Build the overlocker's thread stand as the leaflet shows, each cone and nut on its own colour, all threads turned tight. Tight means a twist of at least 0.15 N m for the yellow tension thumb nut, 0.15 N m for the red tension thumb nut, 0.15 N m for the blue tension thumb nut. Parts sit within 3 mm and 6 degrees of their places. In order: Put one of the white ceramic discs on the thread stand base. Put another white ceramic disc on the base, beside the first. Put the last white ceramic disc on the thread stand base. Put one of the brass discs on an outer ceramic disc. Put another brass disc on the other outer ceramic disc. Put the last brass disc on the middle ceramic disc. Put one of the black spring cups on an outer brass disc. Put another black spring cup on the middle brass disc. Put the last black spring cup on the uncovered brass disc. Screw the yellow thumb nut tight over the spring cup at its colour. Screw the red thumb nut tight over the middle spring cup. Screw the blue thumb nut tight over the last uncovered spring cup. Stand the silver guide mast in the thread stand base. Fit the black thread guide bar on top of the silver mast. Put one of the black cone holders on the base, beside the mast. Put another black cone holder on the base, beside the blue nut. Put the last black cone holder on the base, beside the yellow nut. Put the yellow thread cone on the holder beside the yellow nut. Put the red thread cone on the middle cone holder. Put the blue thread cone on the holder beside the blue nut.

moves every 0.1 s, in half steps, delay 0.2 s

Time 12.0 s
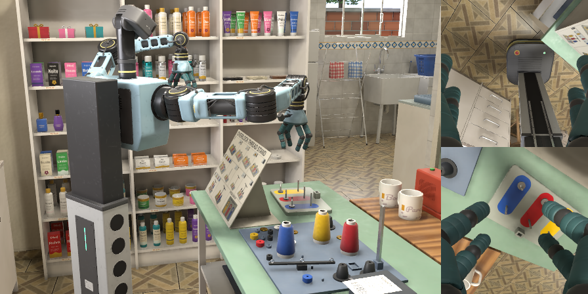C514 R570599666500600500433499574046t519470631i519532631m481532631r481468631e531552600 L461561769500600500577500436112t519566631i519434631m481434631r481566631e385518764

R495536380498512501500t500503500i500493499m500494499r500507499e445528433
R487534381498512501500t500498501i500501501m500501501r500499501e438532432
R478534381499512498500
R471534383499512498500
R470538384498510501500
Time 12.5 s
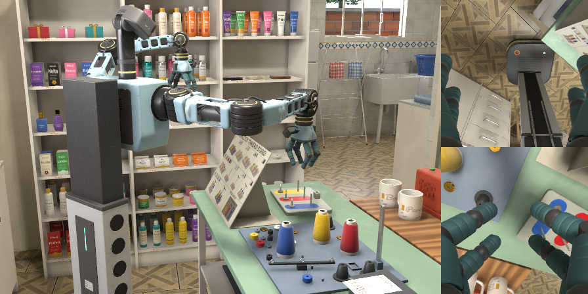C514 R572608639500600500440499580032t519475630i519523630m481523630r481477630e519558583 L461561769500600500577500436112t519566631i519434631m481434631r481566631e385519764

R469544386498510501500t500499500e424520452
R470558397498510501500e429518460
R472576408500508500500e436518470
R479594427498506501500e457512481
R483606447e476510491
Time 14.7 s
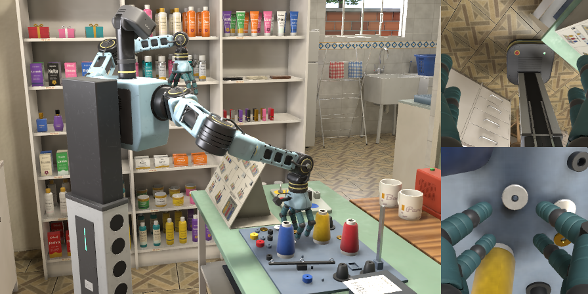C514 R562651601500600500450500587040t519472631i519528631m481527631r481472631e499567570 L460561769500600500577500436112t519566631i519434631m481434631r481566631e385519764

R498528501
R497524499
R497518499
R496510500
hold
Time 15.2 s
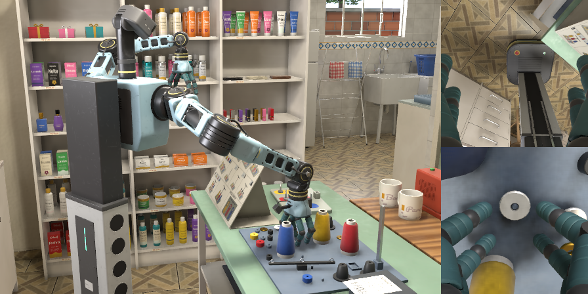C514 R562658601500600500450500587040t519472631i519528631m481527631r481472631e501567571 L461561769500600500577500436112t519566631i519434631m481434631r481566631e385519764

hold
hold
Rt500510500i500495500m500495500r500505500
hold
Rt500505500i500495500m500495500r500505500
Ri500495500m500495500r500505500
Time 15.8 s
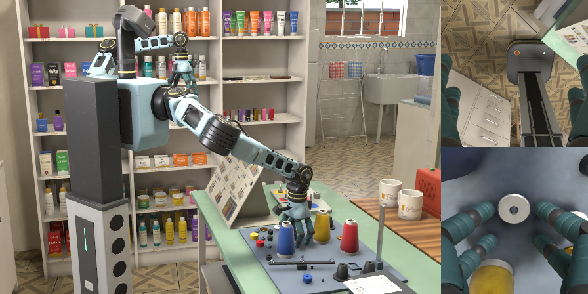C514 R562659601500600500450500587033t519477631i519526631m481526631r481474631e502567571 L461561769500600500577500436112t519566631i519434631m481434631r481566631e385519764

Ri500495500m500495500r500505500
Rt500505499i500495499m500496499r500504499
Rt500508498i500493498m500493498r500507498
hold
Rt500508498i500491497m500495498r500505498
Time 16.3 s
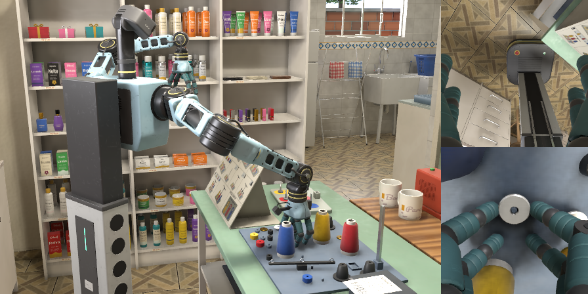C514 R562659601500600500450500587026t519479631i519522632m481519631r481481631e502567571 L460561769500600500577500436112t519566631i519434631m481434631r481566631e385519764

hold
hold
R498486501
R498470501e487500494
R499442505e483500491
R502420515e483498491
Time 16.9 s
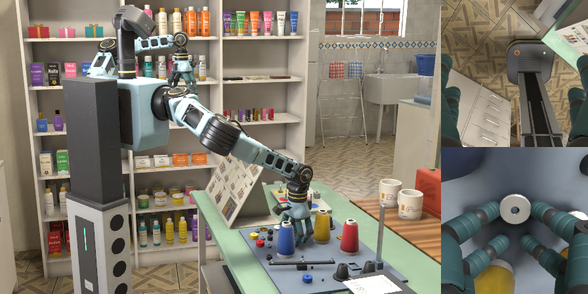C514 R562659601500600500450500587025t519480631i519522631m481513629r481486629e502567571 L461561769500600500577500436112t519566631i519434631m481434631r481566631e385519764

R510406538
R520406562
R531428590
R538456610
R541482622
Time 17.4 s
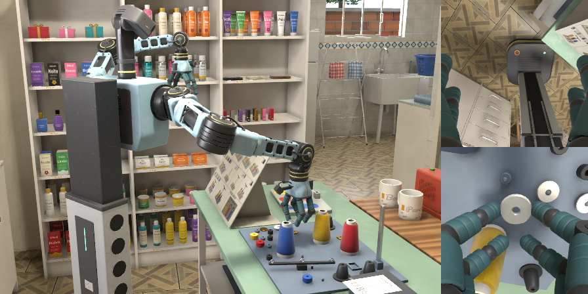C514 R564641607500600500450500587025t519481631i519522631m481513629r481487629e500566570 L460561769500600500577500436112t519566631i519434631m481434631r481566631e385519764

R542496624
R539502623502498499500
R535504625
R532504627502498499500
R526506628
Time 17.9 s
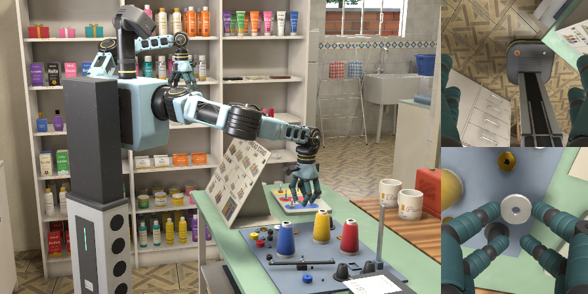C514 R574637634500600499450500587025t519481631i519522631m481513629r481487629e520560584 L461561769500600500577500436112t519566631i519434631m481434631r481566631e385519764

R515506630
R502508631
R478514621
R458522607502498499500
R460534574
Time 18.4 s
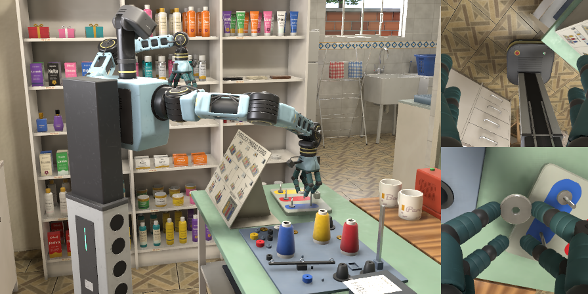C514 R580639663499600499449500586025t519481631i519522631m481513629r481487629e535554609 L461561769500600500577500436112t519566631i519434631m481434631r481566631e385519764

R473540541
R487530514
hold
hold
hold
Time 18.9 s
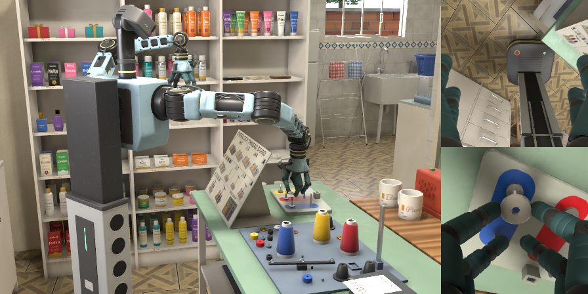C514 R574646679499600499449500586025t519481631i519522631m481513629r481487629e538556621 L460561769500600500577500436112t519566631i519434631m481434631r481566631e385518764

hold
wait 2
R499500498
R498502497
R498504497
R498506497
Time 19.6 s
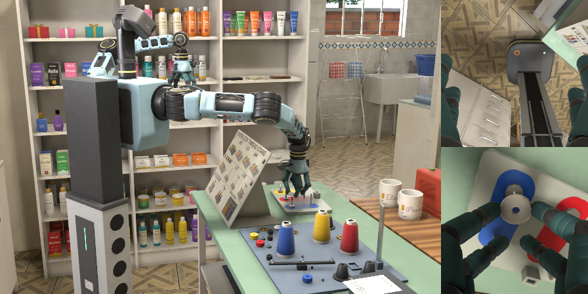C514 R574646679500600500449500586025t519481631i519522631m481513629r481487629e538557621 L461561769500600500577500436112t519566631i519434631m481434631r481566631e385519764

R499510498
R497512499
R497512499
R497510499
R497510499
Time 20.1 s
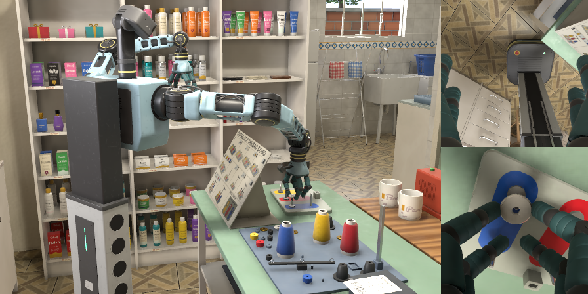C514 R574649678499600500449500586025t519481631i519522631m481513629r481487629e538557621 L460561769500600500577500436112t519566631i519434631m481434631r481566631e385518764

R497510499
R497512499
R497512499
R498512501
R498510501
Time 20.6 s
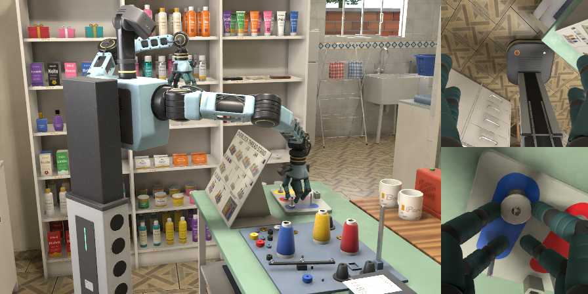C514 R574652678499600500449500586025t519481631i519522631m481513629r481487629e538559622 L460561769500600500577500436112t519566631i519434631m481434631r481566631e385518764

R497510499
R497510499
R497512499
R497512499
R497512499
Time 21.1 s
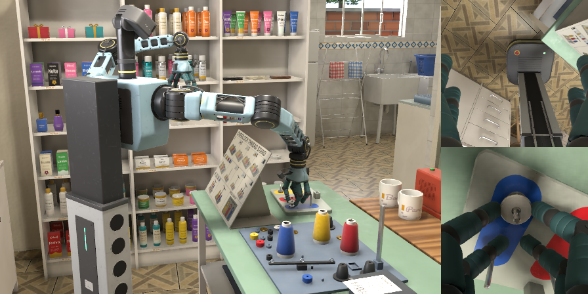C514 R574655678499600500449500586025t519481631i519522631m481513629r481487629e538560624 L460561769500600500577500436112t519566631i519434631m481434631r481566631e385518764

R497510499
R497508499
R497498499
hold
hold
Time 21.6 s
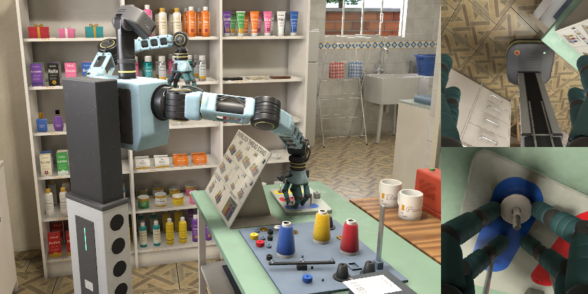C514 R574657679500600500449500586025t519481631i519522631m481513629r481487629e538561625 L460561769500600500577500436112t519566631i519434631m481434631r481566631e385518764

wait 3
Rt500504499i500493498
Rt500501500i500498500
Rt500498500i500502500m500502500r500498500
Rt500496500i500503500m500504500r500496500
Rt500493500i500506500m500509501r500492501
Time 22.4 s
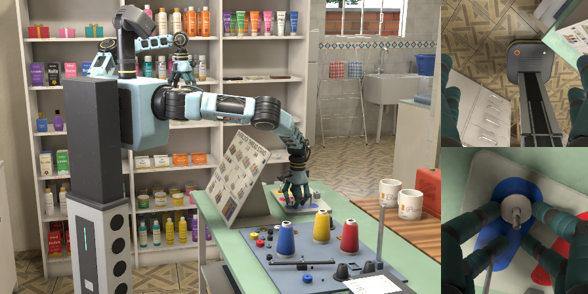C514 R574657679500600500449500586026t519481631i519523631m481513629r481487629e538561624 L460561769500600500577500436112t519566631i519434631m481434631r481566631e385518764

Rt500493500i500507500m500510502r500490502
Rt500494500i500505500m500509502r500491502
Ri500502500
Rt500499500i500498500m500504501r500496501
Rt500501500
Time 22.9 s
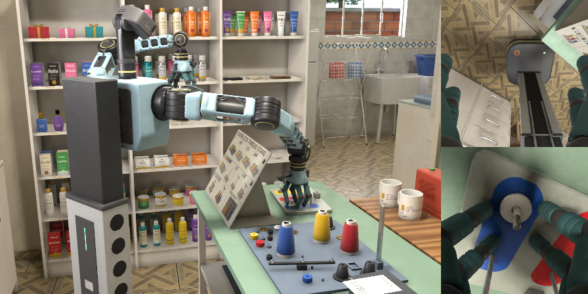C514 R574657679500600500449500586042t519472631i519530631m481524630r481476630e538561624 L460561769500600500577500436112t519566631i519434631m481434631r481566631e385519764

hold
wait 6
R496476498t500499500m500502500r500498500
R498450497499502498500
R499418487500518500500
R501406469500536500500
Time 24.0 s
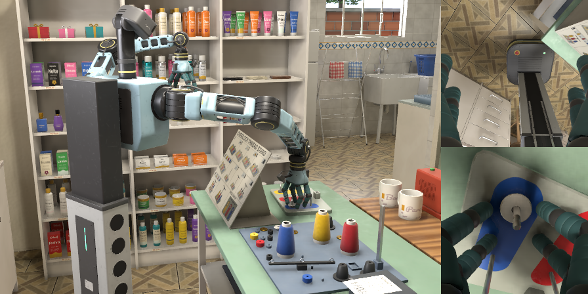C514 R574656678500600500449500586039t519472631i519528631m481527631r481473631e538561624 L461561769500600500577500436112t519566631i519434631m481434631r481566631e385519764

R502432432500558500500
R505472398500574500500
R506500379500586500500
R504510375501590502500
R494514378499592503500
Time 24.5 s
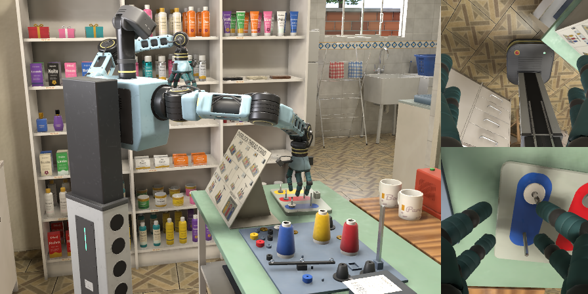C514 R575641668501600500478500598040t519472631i519528631m481528631r481472631e535556609 L460561769500600500577500436112t519566631i519434631m481434631r481566631e385519764

R485514382498592501500
R473514386498592501500
R464512389500592500500e438512425
R450512390500592500500e430512423
R440514392500590500500e419514424
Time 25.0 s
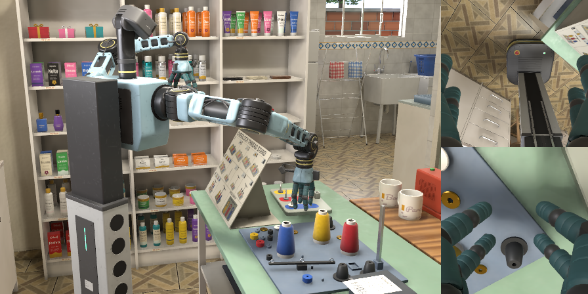C514 R573644640500600500549500587040t519472631i519528631m481528631r481472631e525558589 L461561769500600500577500436112t519566631i519434631m481434631r481566631e385519764

R432516391498584501500e413510430
R432518398499574503500e415506441
R445522421499552503500e435502459
R463524448500532500500
R481518474
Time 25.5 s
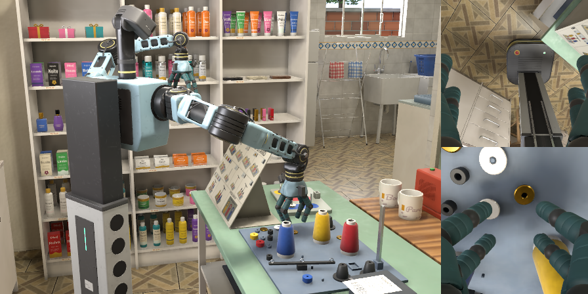C514 R560648615500600500593500536040t519472631i519528631m481528631r481472631e505560572 L460561769500600500577500436112t519566631i519434631m481434631r481566631e385519764

hold
R497502499
hold
hold
R497510499
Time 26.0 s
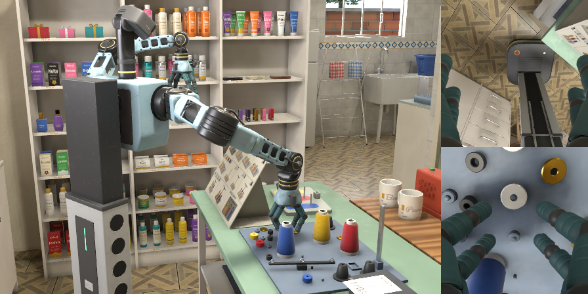C514 R556651609500600500597500523040t519472631i519528631m481528631r481472631e500560569 L461561769500600500577500436112t519566631i519434631m481434631r481566631e385519764

R496524500
R496530500
R498526501
R498522501
R498516501500500500500
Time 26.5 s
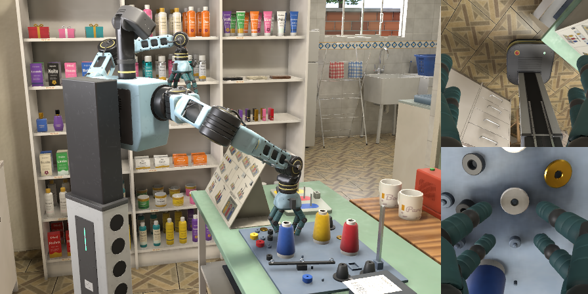C514 R556655609500600500597500523040t519472631i519528631m481528631r481472631e502561570 L460561769500600500577500436112t519566631i519434631m481434631r481566631e385519764

R497510499
hold
hold
hold
Rt500510500i500494500m500490500r500510500
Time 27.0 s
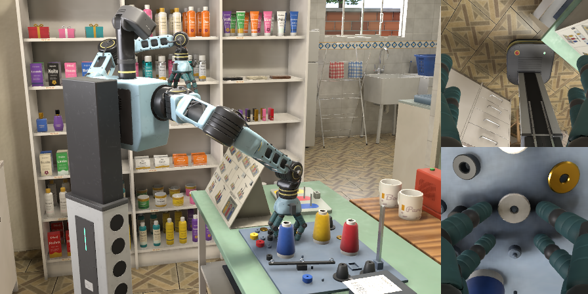C514 R556659609500600500597500523040t519472631i519528631m481528631r481472631e504561572 L460561769500600500577500436112t519566631i519434631m481434631r481566631e385519764

hold
Rt500506500i500494500m500495500r500505500
Ri500494500m500496500r500504500
Rt500503499i500495499m500496499r500504499
Rt500507498i500491497m500492497r500508497
Ri500492497
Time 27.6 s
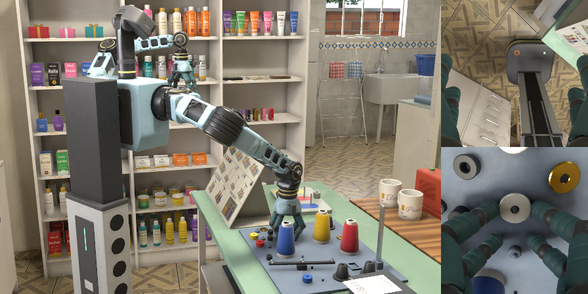C514 R556659609500600500597500523027t519479632i519522632m481520631r481480631e504561572 L460561769500600500577500436112t519566631i519434631m481434631r481566631e385519764

Rt500508498i500491497m500494498r500506498
Rt500507498
hold
hold
R498486501
R501472506500498500500
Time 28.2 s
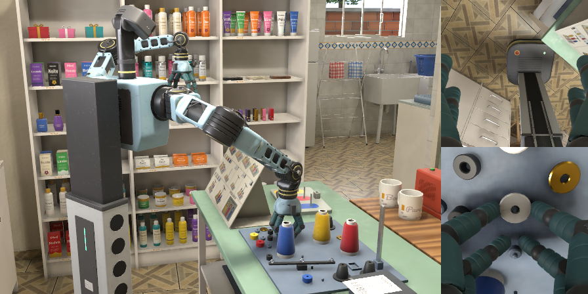C514 R556659609500600500597500523025t519480631i519522631m481511628r481489628e504561572 L460561769500600500577500436112t519566631i519434631m481434631r481566631e385519764

R510456525500490500500
R521448548500480500500e518500511
R534452579500470500500e545504530
R546462600500462500500
R552472613500456500500
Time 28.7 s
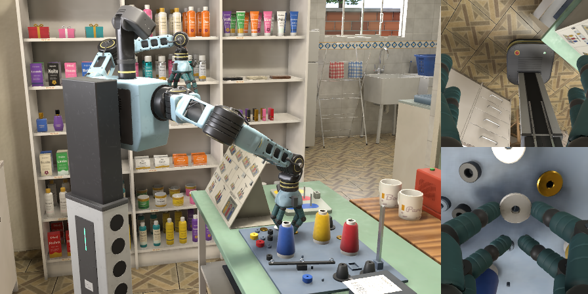C514 R558652613500600500596500528025t519480631i519522631m481511628r481489628e504560572 L460561769500600500577500436112t519566631i519434631m481434631r481566631e385519764

R549478617500452500500
R544480620502448499500
R536482622502446499500
R528482625501446497500
R518484628501446497500
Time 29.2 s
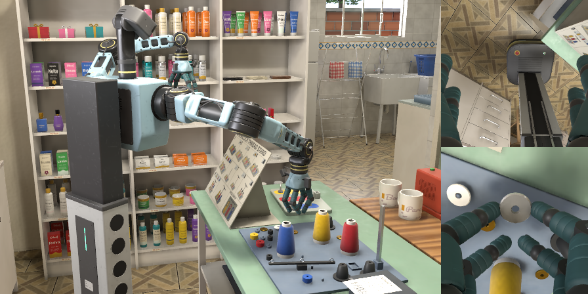C514 R569646638499600500580501560025t519480631i519522631m481511628r481489628e522559587 L461561769500600500577500436112t519566631i519434631m481434631r481566631e385519764

R510484628502446499500e550486603
R501484629502446499500e540484606
R493482629502450499500
R488486627501452497500
R484494625501458497500
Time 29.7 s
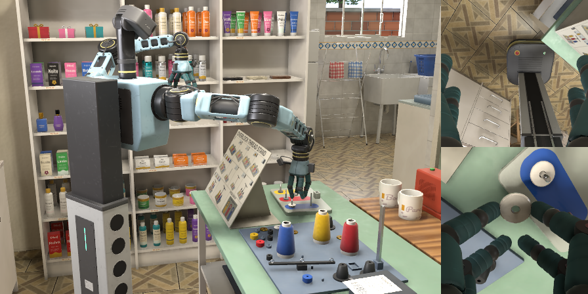C514 R574643667499600500548501588025t519480631i519522631m481511628r481489628e535556609 L461561769500600500577500436112t519566631i519434631m481434631r481566631e385518764

R485506617502462499500
R488518588502474499500
R491528552502484499500
R493524520
R496512505
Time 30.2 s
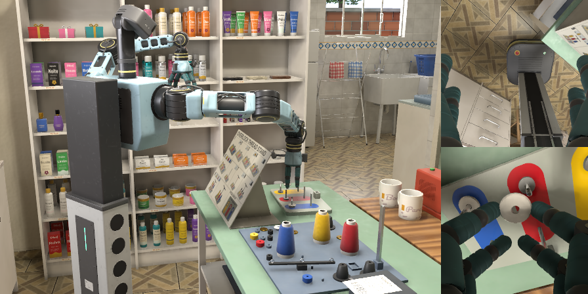C514 R572643694500600500517500598025t519480631i519522631m481511628r481489628e538557633 L460561770500600500577500436112t519566631i519434631m481434631r481566631e385518764

hold
hold
hold
hold
R500500496
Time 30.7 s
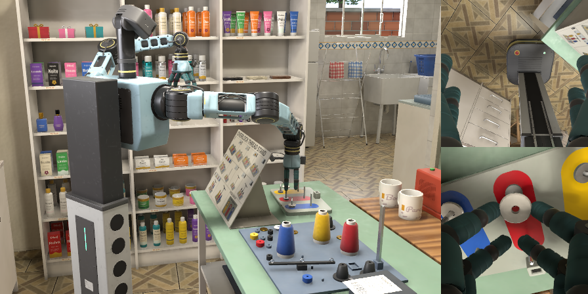C514 R572646697500600500515500599025t519480631i519522631m481511628r481489628e538558636 L460561769500600500577500436112t519566631i519434631m481434631r481566631e385518764

R500502496
R500506496
R499508498
R497510499
R497510499
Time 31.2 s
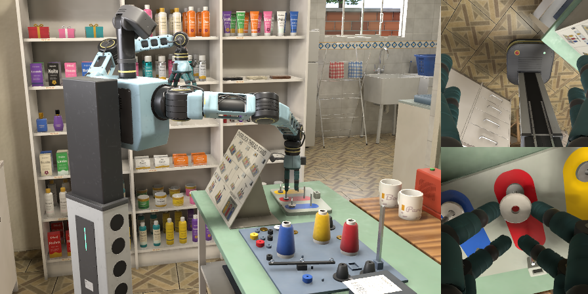C514 R572647697500600500515500599025t519480631i519522631m481511628r481489628e538559635 L460561769500600500577500436112t519566631i519434631m481434631r481566631e385518764

R497512499
R497510499
R497510499
R497510499
R497512499
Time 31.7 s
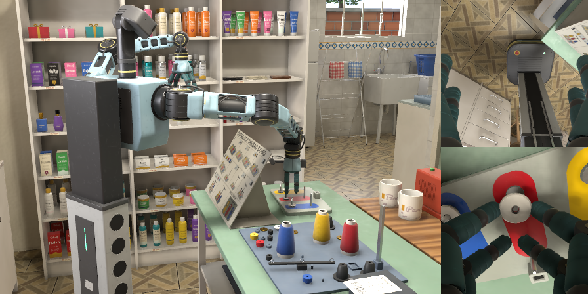C514 R572650697500600500515500599025t519480631i519522631m481511628r481489628e538560636 L460561769500600500577500436112t519566631i519434631m481434631r481566631e385518764

R497512499e499502514
R497510499
R499510498
R499510498
R499512498
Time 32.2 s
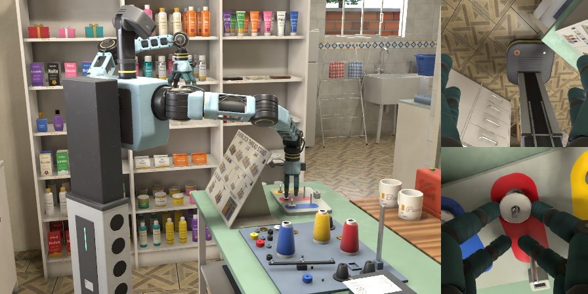C514 R572653697500600500515500599025t519480631i519522631m481511628r481489628e538561638 L460561769500600500577500436112t519566631i519434631m481434631r481566631e385519764

R497512499
R497512499
R497510499
R496510498
hold
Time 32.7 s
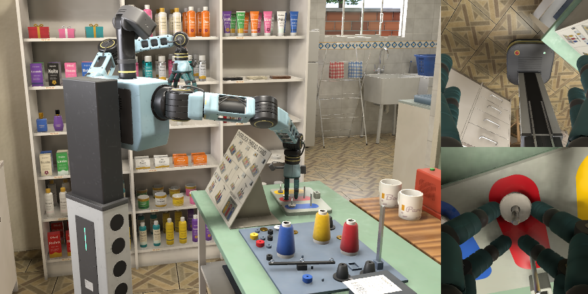C514 R572656697500600500515500599025t519480631i519522631m481511628r481489628e538563639 L460561769500600500577500436112t519566631i519434631m481434631r481566631e385519764

R497498499
hold
hold
hold
hold
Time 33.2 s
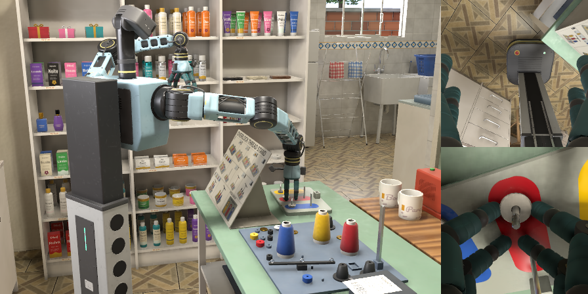C514 R572657697500600500515500599025t519481631i519522631m481511628r481489628e537563639 L460561769500600500577500436112t519566631i519434631m481434631r481566631e385519764

hold
Rt500505499i500492498
Rt500502499i500497499
Rt500499500i500501500m500501500r500499500
Rt500497500i500503500m500503500r500497500
Rt500495500i500505500m500505500r500495500
Rt500493500i500507500m500511502r500489502
Rm500512502r500488502
Rt500497500i500503500m500510502r500490502
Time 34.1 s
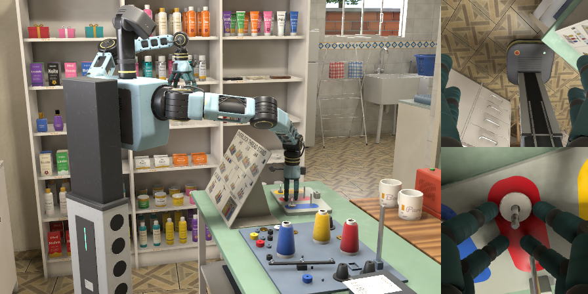C514 R572657697500600500515500599033t519476631i519526631m481514628r481486628e537563639 L460561769500600500577500436112t519566631i519434631m481434631r481566631e385519764

Ri500498500m500506501r500493501
Rm500504501r500496501
hold
hold
R498478497t500499500i500501500m500502500r500498500
R498454497500498500500i500501500
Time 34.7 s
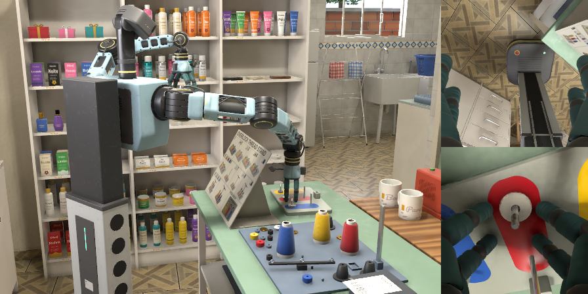C514 R572657697500600500515500599039t519472631i519528631m481526631r481474631e537563639 L460561769500600500577500436112t519566631i519434631m481434631r481566631e385519764

R499424494499494498500
R500408484499488498500
R506426450500480496500
R513460414500472496500
R517490389499466494500e493490407 Le503502501
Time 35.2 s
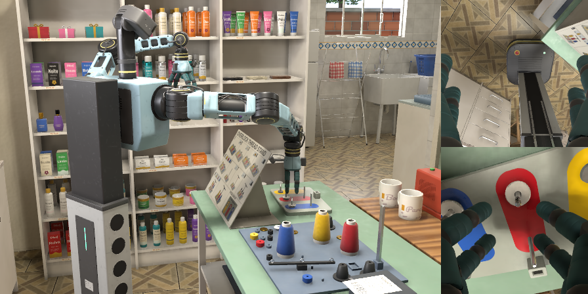C514 R572648696501600500512500599040t519471631i519528631m481528631r481472631e538558634 L461561769500600500577500436112t519566631i519434631m481434631r481566631e385519764

R519506381499462494500e488496408
R518512379499460494500
R516512380500458493500
R513512379500458493500
R506512379500458493500
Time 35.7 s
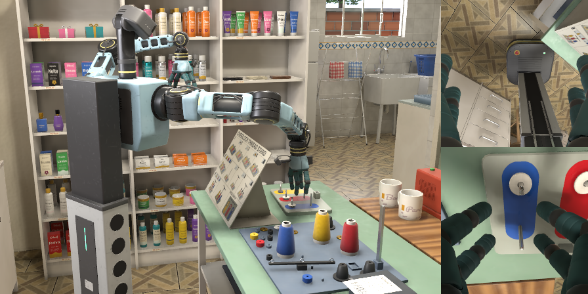C514 R576642672506600501485500599040t519471631i519528631m481528631r481472631e536555612 L461561769500600500577500436112t519566631i519434631m481434631r481566631e385519764

R494514378502458492500
R478514381503458494500
R450512397503460494500
R422510418503462494500e414516411
R402510443501466495500
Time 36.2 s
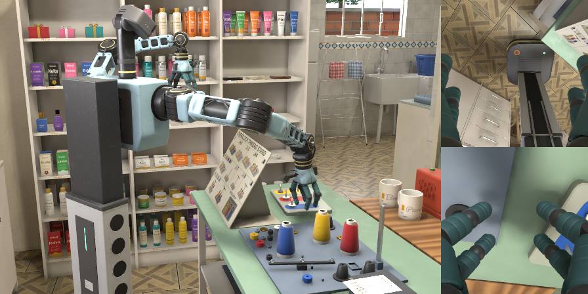C514 R577645645511599506452500588040t519471631i519528631m481528631r481472631e524558589 L461561769500600500577500436112t519566631i519434631m481434631r481566631e385519765

R397512462502472496500
R417518476502480499500
R445522488
R472516495501494502500
R489508497
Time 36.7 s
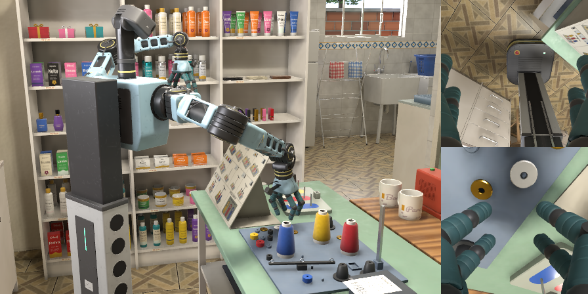C514 R558648632513598512432501573040t519471631i519528631m481528631r481472631e506560573 L460561769500600500577500436112t519566631i519434631m481434631r481566631e385519765

hold
hold
hold
R498510501
R499524503
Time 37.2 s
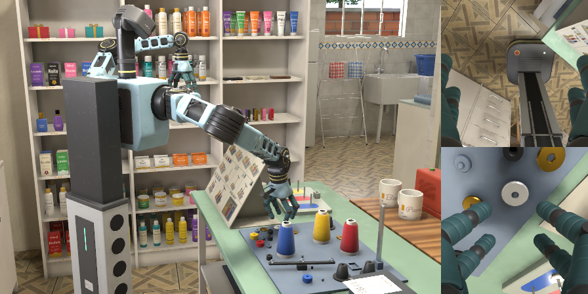C514 R554651631512598512430500571040t519471631i519528631m481528631r481472631e505560572 L461561769500600500577500436112t519566631i519434631m481434631r481566631e385519765

R498530501
R498528501
R497522499
R497516499
R495510499
